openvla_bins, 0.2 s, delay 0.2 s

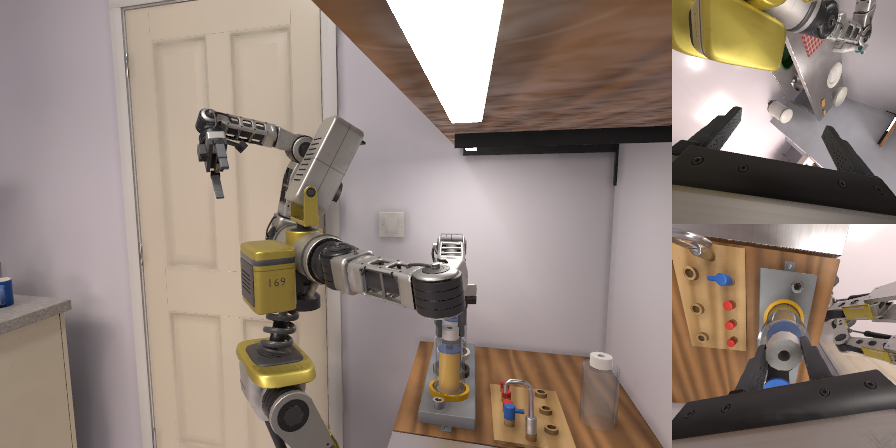R 277 261 1089, 1 99 12, -100 2 -5, 43. L -295 -113 1159, 30 83 -48, 30 -56 -78, 110. Base. Camera 586, -2 -99 -12

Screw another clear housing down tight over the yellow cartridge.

128 128 128 128 128 128 126 128 128 128 128 128 128 255 128 128 128
